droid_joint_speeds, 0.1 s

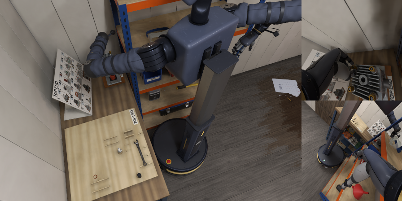R joints 72 143 -118 115 124 -70 -132, 18 -466 242, 0 0 -100, 13 99 0, 96, tips 15 -12 123, 21 106 124, 4 106 125, -13 107 122, -28 104 102. L joints 59 41 -74 80 34 -61 64, 655 272 189, 0 1 -100, -96 -27 0, 8, tips 15 -30 124, 15 -63 125, 6 -44 74, -10 -40 66, -21 -39 60. Torso joints 930. Base. Camera -420 559 1135, 47 -30 -83, -58 -81 -4

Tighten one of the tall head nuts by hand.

[0.00, 0.00, 0.00, 0.01, 0.00, 0.00, 0.01, 0.00, 0.000, 0.000, 0.000, 0.000, 0.000, 0.000, 0.000, 0.000, 0.000, 0.000, 0.000, 0.000, 0.000, 0.000, 0.000, 0.00, 0.00, 0.00, -0.01, 0.00, 0.01, 0.00, 0.98, 0.000, 0.000, 0.000, 0.000, 0.000, 0.000, 0.000, 0.000, 0.000, 0.000, 0.000, 0.000, 0.000, 0.000, 0.000, 0.000, 0.000, 0.000, 0.00]
